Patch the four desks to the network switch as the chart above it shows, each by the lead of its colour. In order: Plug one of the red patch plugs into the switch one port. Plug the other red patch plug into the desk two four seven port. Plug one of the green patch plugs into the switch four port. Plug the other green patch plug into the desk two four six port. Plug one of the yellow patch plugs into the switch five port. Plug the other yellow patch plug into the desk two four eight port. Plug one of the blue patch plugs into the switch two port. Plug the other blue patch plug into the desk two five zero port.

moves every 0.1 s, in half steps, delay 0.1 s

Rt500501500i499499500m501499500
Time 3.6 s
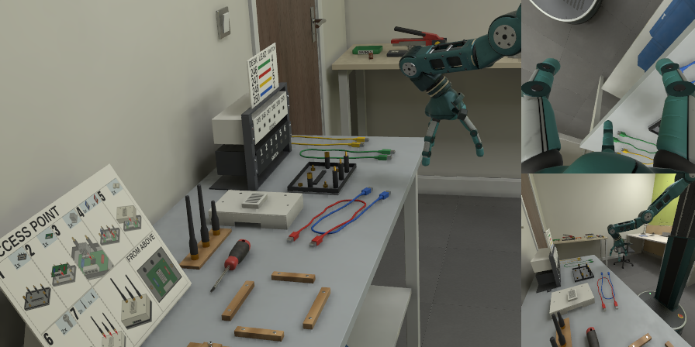C520 R604663724500600500404500527148t500416653i573542653m427542653e635584688

Rt500505500i493496501m507496501
Rt500524506i478488506m522488506
Rt500532507i478488505m522488505
Rt500532505i478488503m522488503
Rt500536499i478487501m522487501
Rt500538492i478488499m522488499
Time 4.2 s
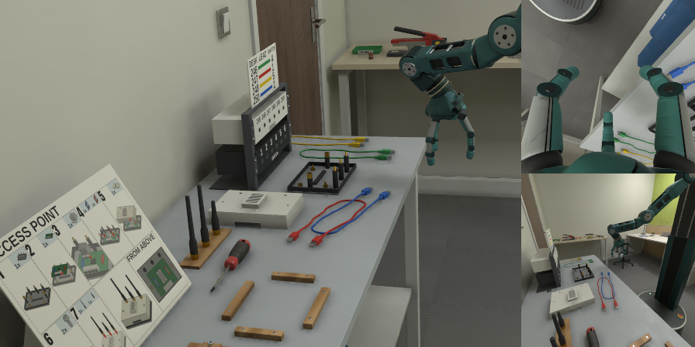C520 R604663724500600500404500527098t500446659i551529658m449529658e635584688

Rt500538487i479488497m521488497
Rt500535482i484491496m516491496
Rt500532477i489493496m511493496
Rt500527477
Rt500521479i497498498m503498498
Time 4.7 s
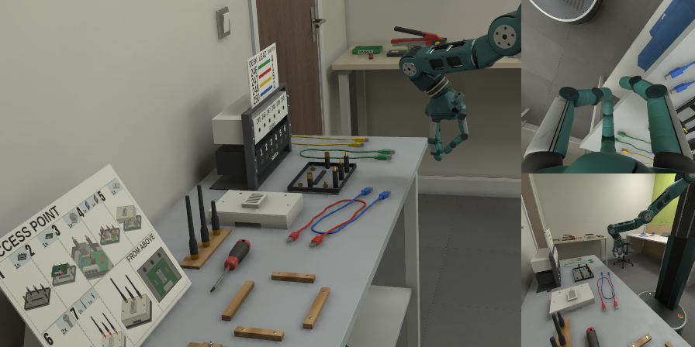C520 R604663724500600500404500527021t500502640i524514654m476514654e635584688

Rt500517481
Rt500512482
R496500495500498500500t500506487
R487498490499496502500
R472498480500492504500t500500495
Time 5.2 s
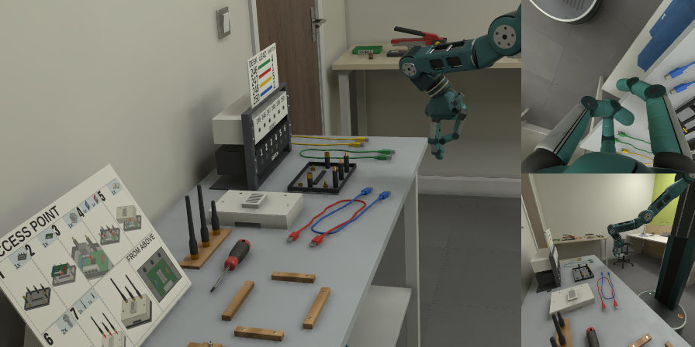C520 R604663724500600500403500526034t500529610i520512652m480512652e634584688

R457496467502488505500t500499495
R443496450501482507500
R432494434500476512500
R426492424499474513500
R428492416498472512500
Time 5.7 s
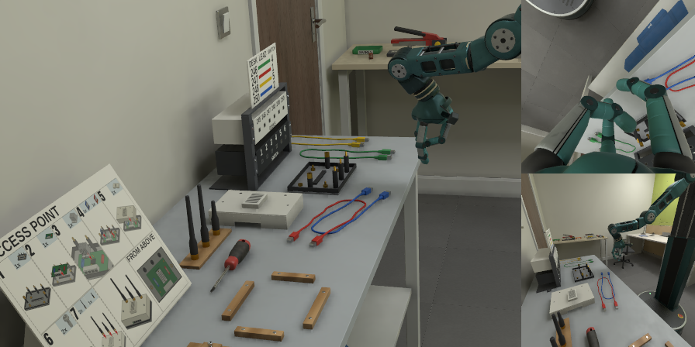C520 R591662713493600500401493512034t500528603i520512652m480512652e630585680

R430492412498472512500t500500501
R435490408498472512500t500501501
R439488404498474512500t500501502
R446490401496474511500t500501502
R454490398496472511500t500500502
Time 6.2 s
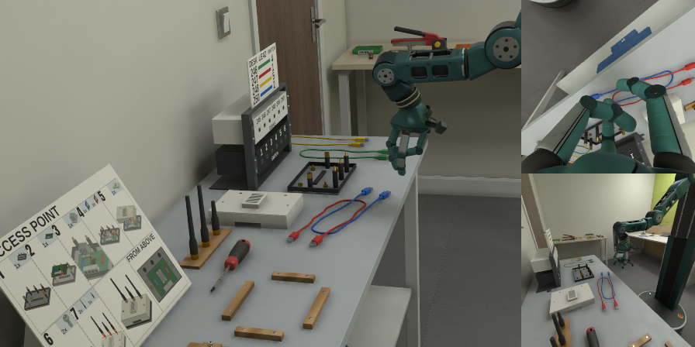C520 R572659688483598495402482487034t500529604i520512652m480512652e626586667

R458488396496472511500t500500502
R464488393494474510500t500500501
R468488393494474510500
R476488392494472510500
R482486389494472510500
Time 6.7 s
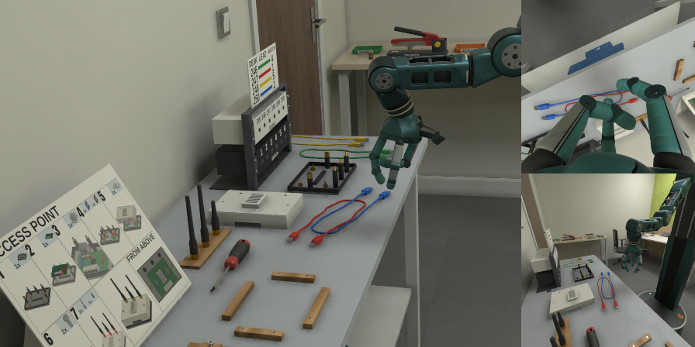C520 R560656659475596486411472463035t500529606i520512652m480512652e624587654

R488484387492474509500
R492484388492474509500
R499486387492472509500
R505486388492472509500
R512484390491474509500
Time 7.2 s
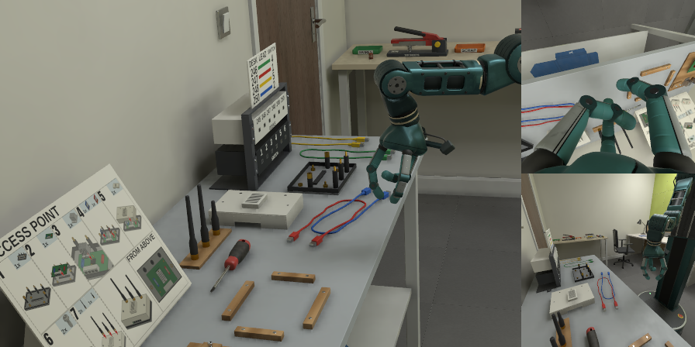C520 R557652628472592474427462444034t500529606i520512652m480512652e625589641

R517482388491474509500
R523482389492474507500
R527484391492474507500
R533482392491474509500
R540482396492474507500
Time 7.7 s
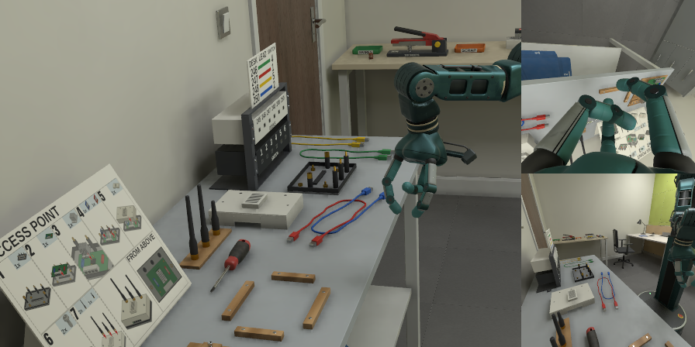C520 R562647597473588460445452431035t500530606i520512652m480512652e630590630

R546482397490472506500
R550482399490472506500
R557482403490474506500
R560480405490474506500
R564480410491474504500
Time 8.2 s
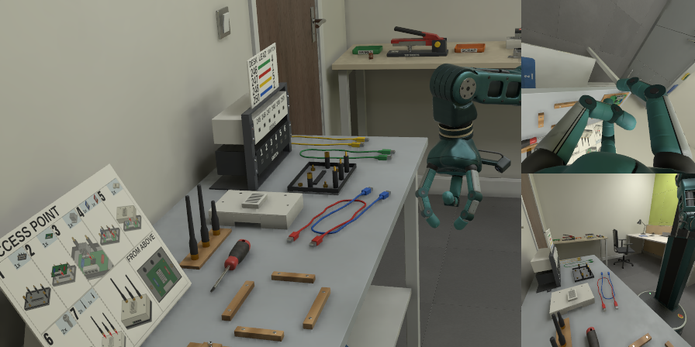C520 R575642568480582447467444424035t500530606i520512652m480512652e636591620

R568480412489474503500
R567482421489476503500
R563484432491478504500
R555486446494482503500
R545488461495486502500
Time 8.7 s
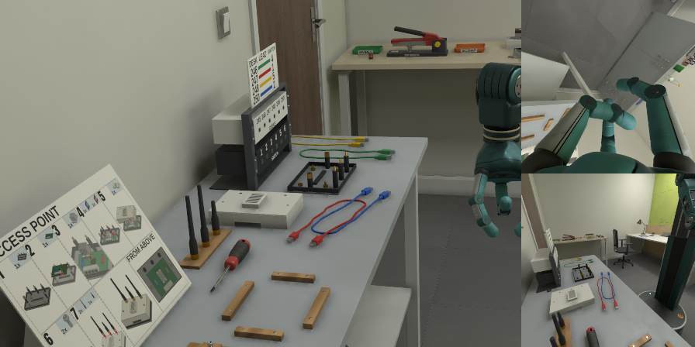C520 R593637545490577437487436424035t500529606i520512652m480512652e644592613

R533492470496490500500
R523494479496492500500
R514496487
R507498495500498500500
R504498497500498500500
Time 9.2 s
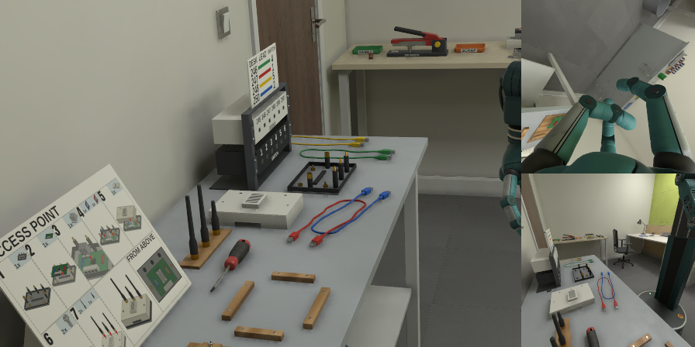C520 R602634537495574433495433426034t500529606i520512652m480512652e647592611

hold
hold
hold
B500500498
B500500491
B500500482
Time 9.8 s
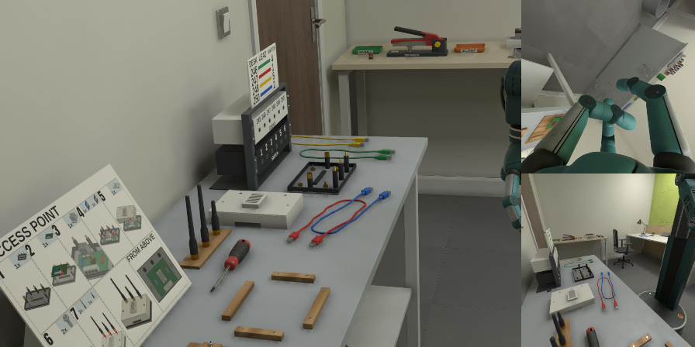C520 R602634537496574433495433426035t500530606i520512652m480512652e647592611

B500500472
R498500503 B500500464
B500500456
B500500449
B500500442
